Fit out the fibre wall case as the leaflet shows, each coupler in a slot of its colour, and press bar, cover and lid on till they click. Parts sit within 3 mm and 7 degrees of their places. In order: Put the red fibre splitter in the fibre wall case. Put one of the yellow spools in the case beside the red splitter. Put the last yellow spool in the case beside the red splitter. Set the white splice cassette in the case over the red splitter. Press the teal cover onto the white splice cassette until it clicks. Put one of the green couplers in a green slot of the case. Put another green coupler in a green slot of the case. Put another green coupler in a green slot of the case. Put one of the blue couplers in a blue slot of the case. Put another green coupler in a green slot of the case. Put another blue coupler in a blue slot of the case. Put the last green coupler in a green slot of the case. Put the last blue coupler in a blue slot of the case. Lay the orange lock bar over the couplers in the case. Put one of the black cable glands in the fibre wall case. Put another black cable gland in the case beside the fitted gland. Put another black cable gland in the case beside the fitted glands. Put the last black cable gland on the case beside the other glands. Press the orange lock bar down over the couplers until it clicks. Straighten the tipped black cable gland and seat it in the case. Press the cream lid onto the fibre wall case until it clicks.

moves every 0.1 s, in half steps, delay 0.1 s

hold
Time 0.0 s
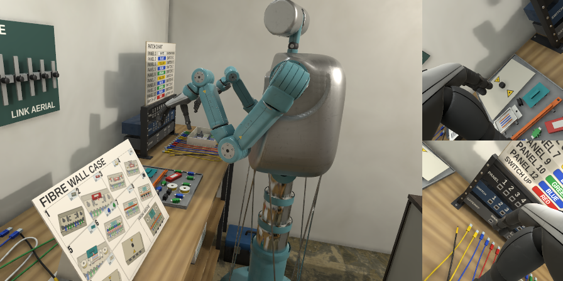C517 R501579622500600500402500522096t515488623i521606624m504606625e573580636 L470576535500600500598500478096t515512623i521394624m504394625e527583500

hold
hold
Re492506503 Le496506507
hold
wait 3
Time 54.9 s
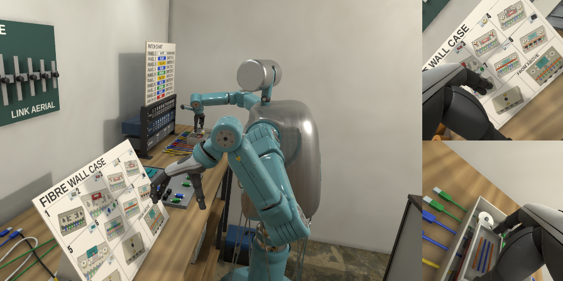C517 R491625703501600499538501592058t515498625i516598626m506544563e552565669 L488592415500600500598500478096t515512623i521394624m504394625e555599410

hold
R500500500502500501500
hold
R500500500
R500500500
R500510500
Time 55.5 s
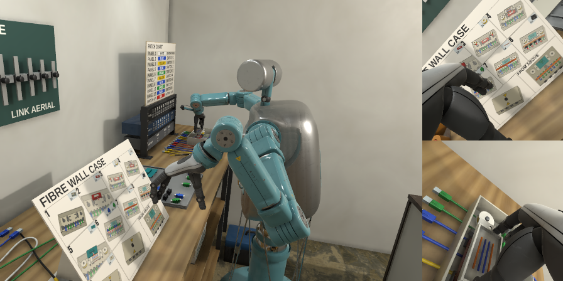C517 R490625703500600500538500592058t515498625i516598626m506544563e552566669 L488592415500600500598500478096t515512623i521394624m504394625e555599410

R500522500e494500499
R500528500
R500528500
R500526500
R500522500502500501500
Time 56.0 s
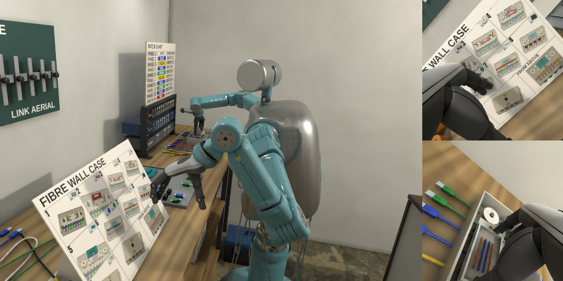C517 R490631703500600500538500592058t515498625i516598626m506544563e551567669 L488592415500600500598500478096t515512623i521394624m504394625e555599410

hold
R500504500
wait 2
R500502500500500500500t501508501i500492501
Rt501500500i500499500
Rt500499500i500501500
Rt500498500i500501500
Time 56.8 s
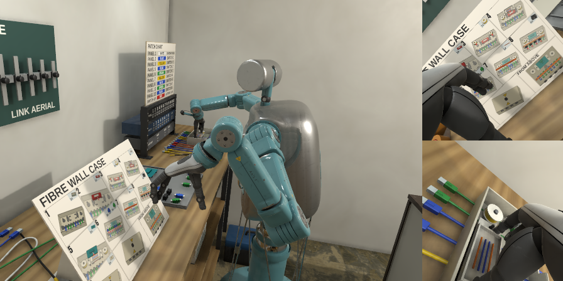C517 R490633703499600500538500592061t516496624i515599626m506544563e551567669 L488592415500600500598500478096t515512623i521394624m504394625e555599410

Rt500498500i500502500
Rt500497500i500502499
hold
Ri500502500
R500492500t500495498i500506498m500500502
R500474500t500494498i500507498m500500506
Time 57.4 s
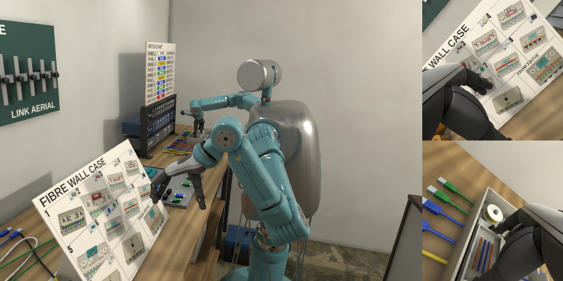C517 R490633703500600500538500592064t515493624i515601625m506544563e551567669 L488592415500600500598500478096t515512623i521394624m504394625e555599410

R500456500i500504499
R500446500t500499500i500499500m500500506
R500456500i500498501m500500506
R500478500
hold
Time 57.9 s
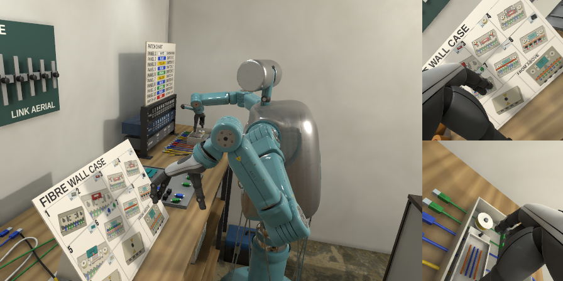C517 R490623703500600500538500592071t515488623i515604624m506544571e553565669 L488592415500600500598500478096t515512623i521394624m504394625e555599410

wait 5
Rm500500501
Ri502501500m499501512
Ri504501500m498509532
Rt500499500i505501500m498537547
Rm499559537
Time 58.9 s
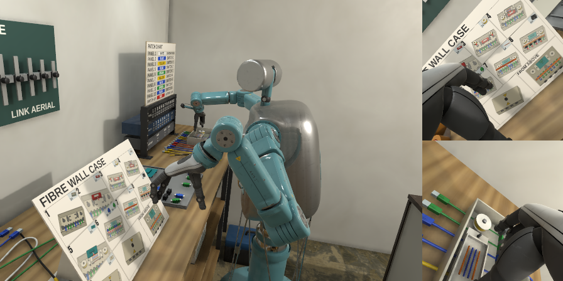C517 R490622703500600500538500592073t515489623i518605624m505547598e553565669 L488592415500600500598500478096t515512623i521394624m504394625e555599410

Rm500552517
Rm500526501
Rm500510499
hold
R498490495500496500500t500505501i500495500m500494500
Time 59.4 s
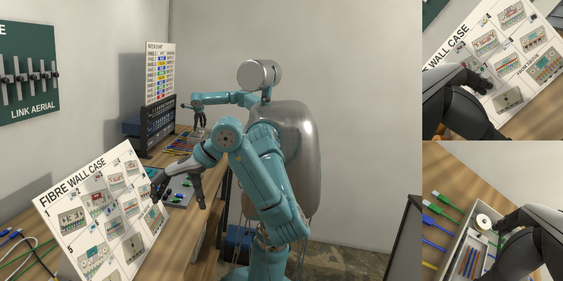C517 R490622703500600500538500592096t515488623i521603625m504604625e553565669 L488592415500600500598500478096t515512623i521394624m504394625e555599410

R494474481500488500500t500511501i500490500m500488500
R486468457500482500500t500513501i500491500m500488500
R479478433500476500500t500513500i501494499m500488500e504488500
R471490413500470500500t500512500i501493499m500488500e495484497
R468496402498466499500t500512500i500490500m500488500
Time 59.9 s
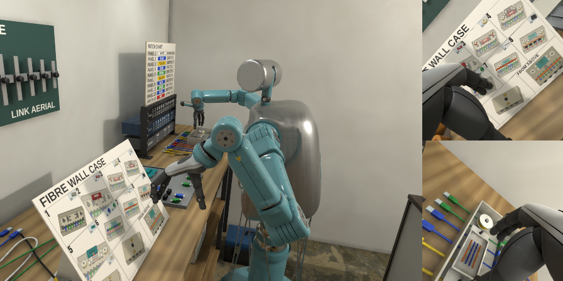C517 R487617692499600501524499597072t516504624i521591626m504590625e554562669 L488592415500600500598500478096t515512623i521394624m504394625e555599410

R466500397498466499500t500513500i500489500m500488500
R466502397500466500500t500511500i500488500m500488500
R466500397500466500500t500510500i500488500m500488500
R466500397498466499500t500509500i500488500m500489500e464486486
R466500397498466499500t500509500i500494500m500495500
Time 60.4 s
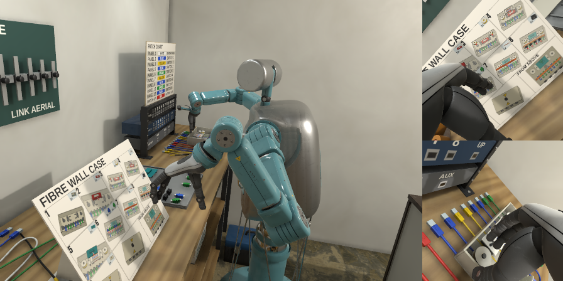C517 R478617666499600501493499600036t515521624i521573626m504570625e547560667 L488592415500600500598500478096t515512623i521394624m504394625e555599410

R466500397498466499500t500503500i500494500m500497500
R466502397498466499500t500504500
R465500398499466502500t500503499i500496499m500497499e450490474
R465498398499466502500t500502500i500499500m500499500e447486468
R466498397500466500500e446490465
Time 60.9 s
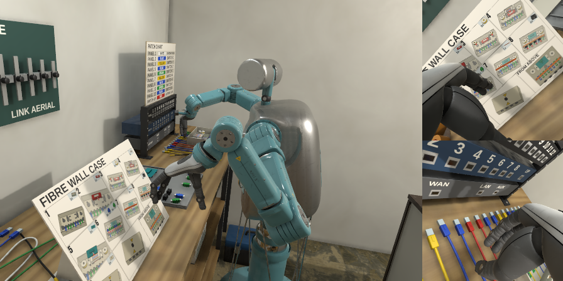C517 R470617641499600500466499594023t515528624i521565625m504566625e536558662 L488592415500600500598500478096t515512623i521394624m504394625e555599410

R467498395498466499500e444492460
R468502397498466499500e444494455
R465500398498466499500e449494455
R466500397500466500500e449496451
R466500397499466502500e451496447
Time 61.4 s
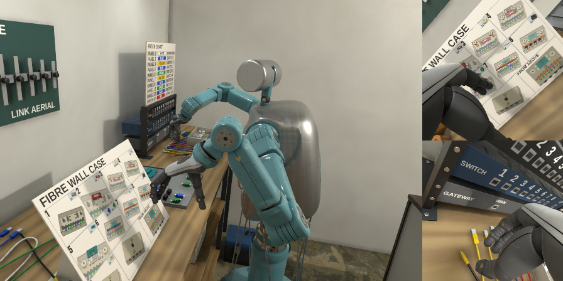C517 R461617611500600500436500577022t515528625i521566626m504565625e519556648 L488592415500600500598500478096t515512623i521394624m504394625e554599410

R466500397499466502500e453498444
R466500397499466502500e457498444
R466500397500466500500
R467500399500466500500
R466500397498466499500
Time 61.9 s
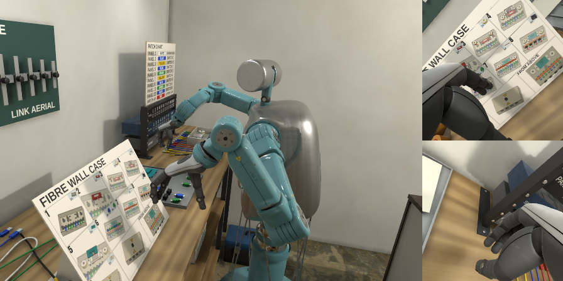C517 R452617584500600500416500554022t515528625i521566626m504565625e507556632 L488592415500600500598500478096t515512623i521394624m504394625e554599410

R466500397497466501500e469502434
R467502399499466502500
R470512410499468502500
R475528426499472502500
R483540451499478502500
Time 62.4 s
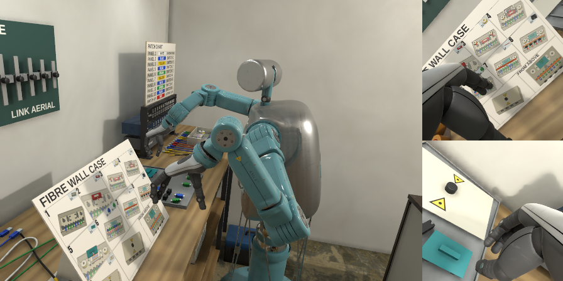C517 R444619558500600500404500527022t515528625i521566626m504565625e500559616 L488592415500600500598500478096t515512623i521394624m504394625e555599410

R492544476499484502500
R497534492499490502500
R500518500
R499506502
hold
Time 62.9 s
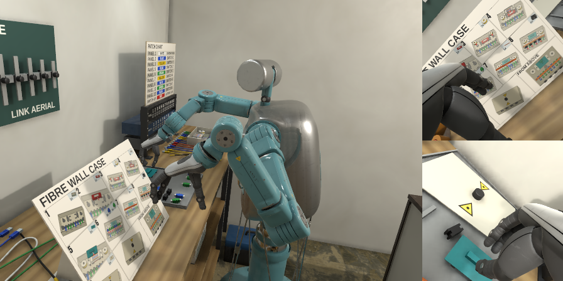C517 R442626553499600500401499517022t515528625i521566626m504565625e499564614 L488592415500600500598500478096t515512623i521394624m504394625e555599410

hold
R500518500e499502497
R500534500
R498538499
R500530500501500498500
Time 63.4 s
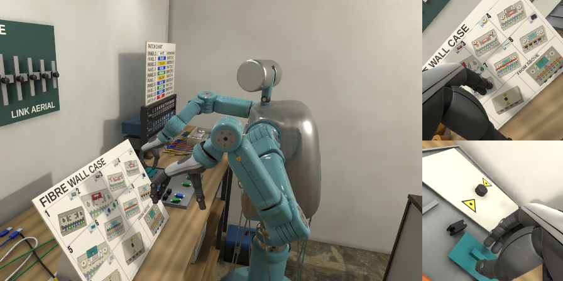C517 R442631553499600500401500517022t515528625i521566626m504565625e499565614 L488592415500600500598500478096t515512623i521394624m504394625e555599410

R500516500
R500506500
hold
Rt500503500i500496500m500497500
Rt500505500i500494500m500495500
Rt500506500i500493500m500495500
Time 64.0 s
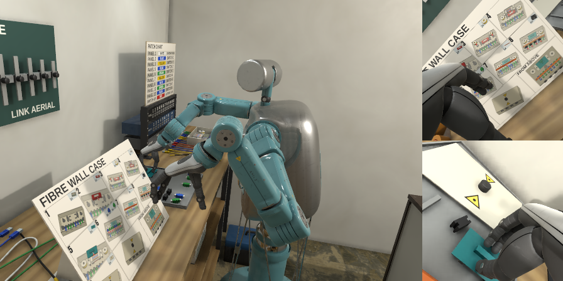C517 R442634553500600500401500517018t515530625i521564626m504563626e499567613 L488592415500600500598500478096t515512623i521394624m504394625e555599410

Rt500506500i500492500m500494500
Rt500501500i500492499m500494500
Ri500491499m500494500
Ri500492499m500494500
Rt500504499i500497499m500499499
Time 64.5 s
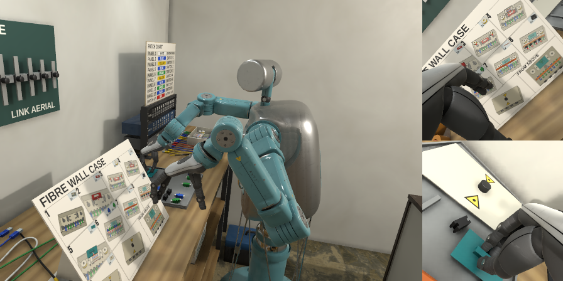C517 R442634553500600500401500517008t516532625i521554626m504555626e499567613 L488592415500600500598500478096t515512623i521394624m504394625e555599410

Rt500511497i499495497m500498498
Rt501518494i499492496m500497497
Rt501519494i499490496m500496498
Rm500495498
Rt502516495
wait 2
R500480500
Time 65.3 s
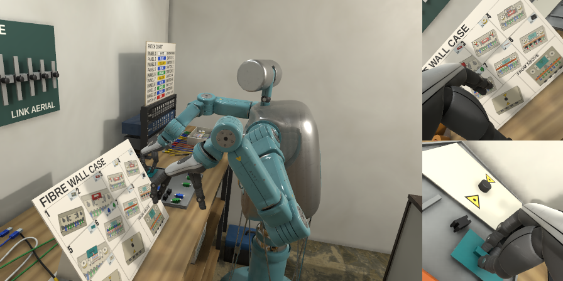C517 R442634553500600500401500517005t515534624i521554626m504555625e499567613 L488592415500600500598500478096t515512623i521394624m504394625e555599410

R501454503
R503428511
R508422524e514450530
R517436554500502500500e523456555
R526460579e534470578
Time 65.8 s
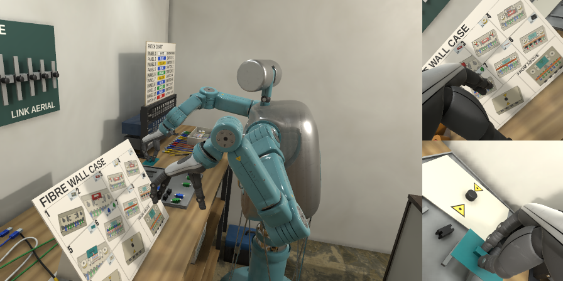C517 R444618559500600500402500517005t515535624i521554626m504555625e502558620 L488592415500600500598500478096t515512623i521394624m504394625e555599410

R530482597e542486592
R532494603e548494593
R534500603e555498590
R532500603e561502586
R532500603e567502580
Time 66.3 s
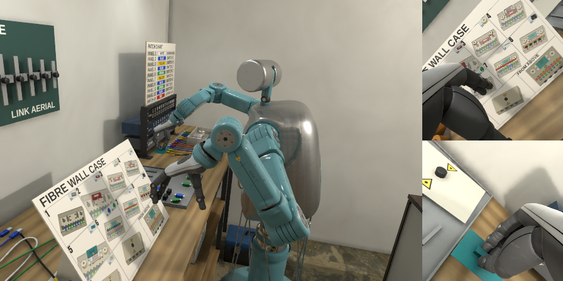C517 R451616583499600500402500518005t515535624i521554626m504555625e512556639 L488592415500600500598500478096t515512623i521394624m504394625e554599410

R534502603e573506576
R532500603e577506569
R533500601e579508561
R533500601e585510558
R534500603e585514549
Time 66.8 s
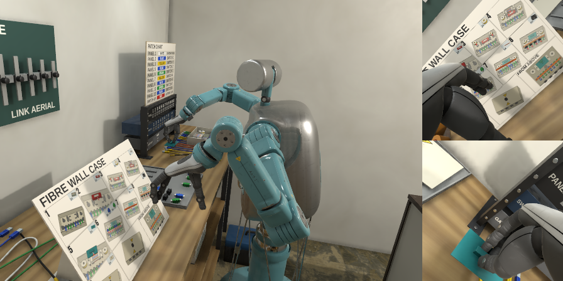C517 R461616612500600500402500518005t515535624i521554626m504555625e535558661 L488592415500600500598500478096t515512623i521394624m504394625e554599410

R534500603e588516544
R534502603e587518536
R532502603e583514527
R532500603e581514522
R532498603500502500500
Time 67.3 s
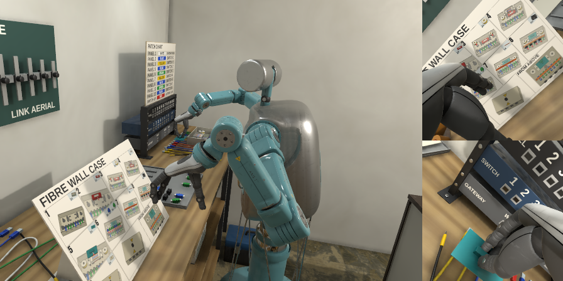C517 R468616637500600500402500518005t515535624i521554626m504555625e554562669 L488592415500600500598500478096t515512623i521394624m504394625e555599410

R532502603
R532498603
R535500602
R534500603
R532500603
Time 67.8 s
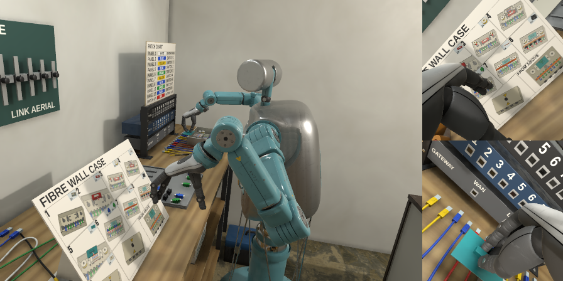C517 R477616664500600499402500518005t515535624i521554626m504555625e572566672 L488592415500600500598500478096t515512623i521394624m504394625e555599410

R532500603
R532500603
R533502601
R532504598
R528514585
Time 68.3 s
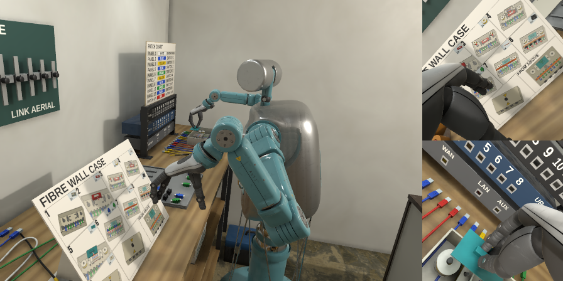C517 R486616690500600499402500519005t515535624i521554626m504555625e579569672 L488592415500600500598500478096t515512623i521394624m504394625e555599410

R521524567
R512536542
R505538521
R503526506
hold
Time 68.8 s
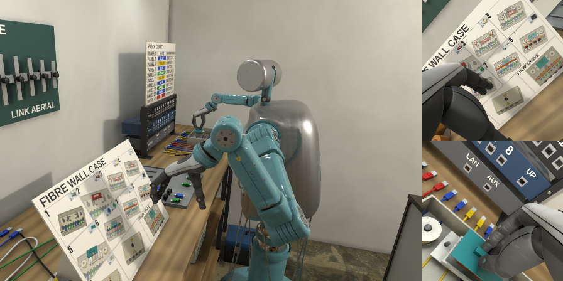C517 R490623703500600499402500518005t515535624i521554626m504555625e579570672 L488592415500600500598500478096t515512623i521394624m504394625e555599410

hold
hold
R498512499501498503500
R500524500502496505500
R500530500
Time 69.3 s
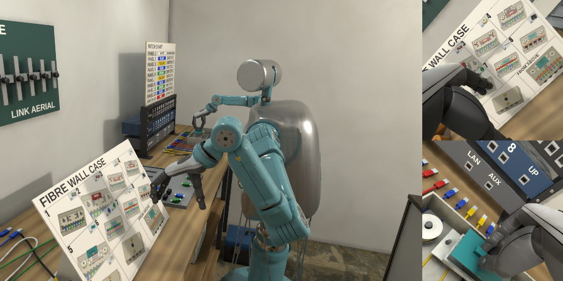C517 R490626703498600500401498517005t515535624i521554626m504555625e579570672 L488592415500600500598500478096t515512623i521394624m504394625e555599410

R500526500
R501514498
Rt500516494i499489495
R500502500
hold
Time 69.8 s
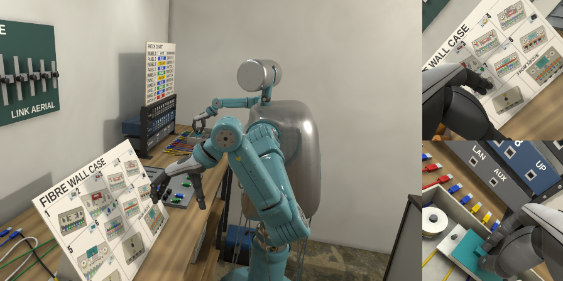C517 R490629703498600500401498517005t515535624i521554625m504555625e579571672 L488592415500600500598500478096t515512623i521394624m504394625e555599410

hold
hold
R500508500500498500500
R500514500
R502520501
R502524501
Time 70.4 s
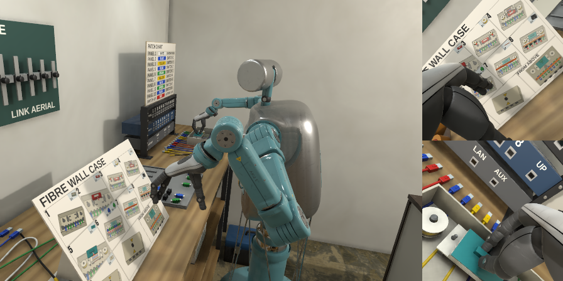C517 R490630703497600500401497516005t515535624i521554625m504555625e579571672 L488592415500600500598500478096t515512623i521394624m504394625e555599410

R502526501
R501530503t502516495
hold
R502528501
R502522501
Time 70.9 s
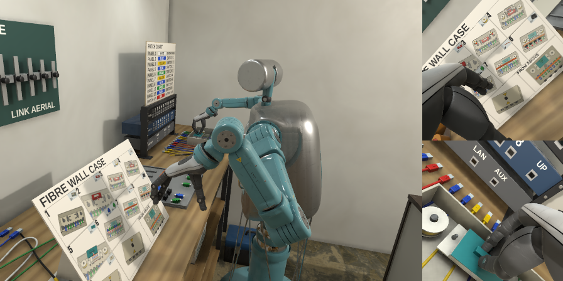C517 R490630703497600500401497516005t515535624i521554625m504555625e579571672 L488592415500600500598500478096t515512623i521394624m504394625e555599410

R502514501
R502506501
R500500500
R500496500
R500494500
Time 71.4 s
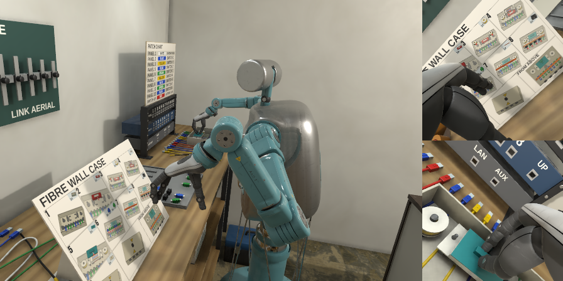C517 R490630703498600500401498516005t515535624i521554625m504555625e579571672 L488592415500600500598500478096t515512623i521394624m504394625e555599410

hold
hold
R499498502
hold
hold
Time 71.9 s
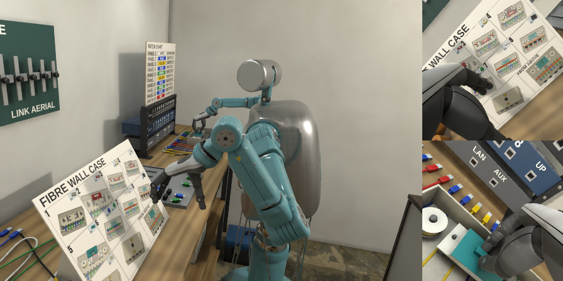C517 R490629703498600500401498516005t515535624i521554625m504555625e579571672 L488592415500600500598500478096t515512623i521394624m504394625e555599410

hold
R500504500t501508498i500495498m500498499
R500506500t500501500i500499500m500499500
Rt500499500i500501500m500501500
R500500500t500501500
R500488500t500500499m500501500
R500474500t500499500i500501500m500502500
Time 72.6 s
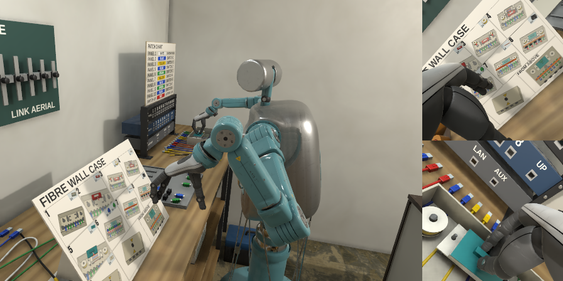C517 R490630703498600500401498516008t515533625i521556626m504556626e579571672 L488592415500600500598500478096t515512623i521394624m504394625e555599410

R500466500t500493500i500510500m500509500
R501466498t500489500i500514500m500512500
R501478498t500493500i500510500
Rt500498500
hold
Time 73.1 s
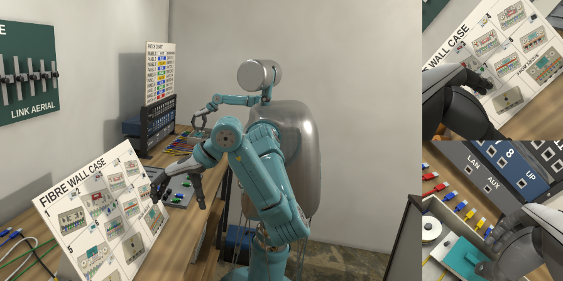C517 R490622703498600500401497516029t515524624i521568626m504567626e580570672 L488592415500600500598500478096t515512623i521394624m504394625e555599410

hold
Rt500501500
Rt500497501i499506501m501496497
Rt500485502i498518502m501483486
Rt500473500i496529500m502475467
Rt500469498i495527498m502482462
Rt500477497i496519496m501493466
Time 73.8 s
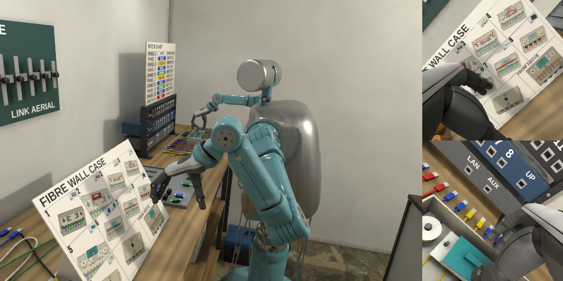C517 R490622703498600500401498516049t515506626i518592627m505546601e580570672 L488592415500600500598500478096t515512623i521394624m504394625e555599410

Rm501498484
Rm500499494
Rm500500497
Rm500501497
hold
hold
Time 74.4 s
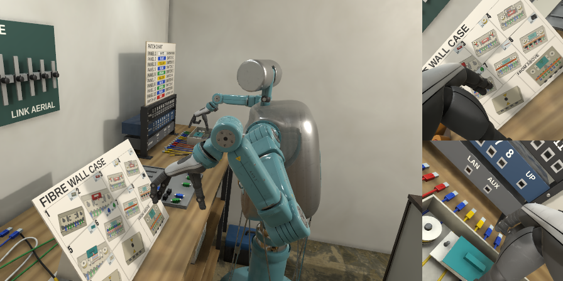C517 R490622703498600500401498516071t515488623i515605624m506543575e580570672 L488592415500600500598500478096t515512623i521394624m504394625e555599410

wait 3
R497486480t500507501i500491502
R494474459t500513501i500485502
R490474432t500515501i500484501
R488484410t500512500i500488500
R485490395t500512500i500489500
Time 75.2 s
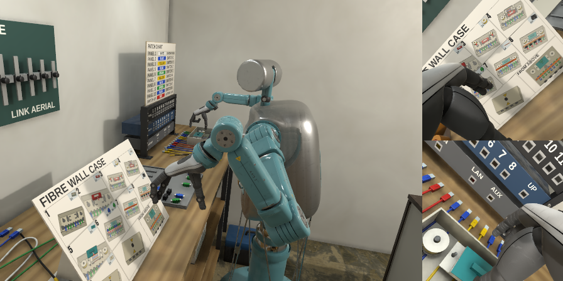C517 R489619695498600501401498516052t515500625i515591626m506544574e582570672 L488592415500600500598500478096t515512623i521394624m504394625e555599410

R486494389t500502500i500499500
R487496387498500499500t500506500i500495500m500500499
R486498389t500501500i500498500m500500499
R487500387t500503500i500495500m500499500
R487500387498500499500t500504500m500500501
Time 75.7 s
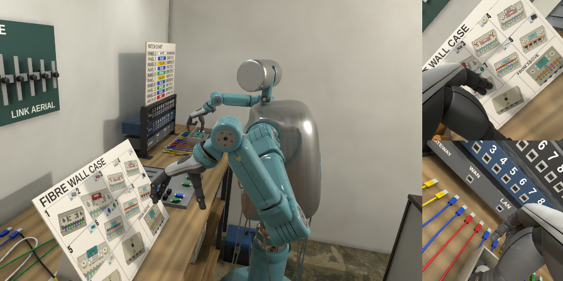C517 R485617667498600501401498516037t515510625i515581626m506544574e582570672 L488592415500600500598500478096t515512623i521394624m504394625e555599410

R487500387
R489500386t501500500i500498500e442484503
R492500385t500505499i500493499m500500498e436484498
R496498387t500501500i499500500m500500499e425484492
R498502386499500497500i500502500
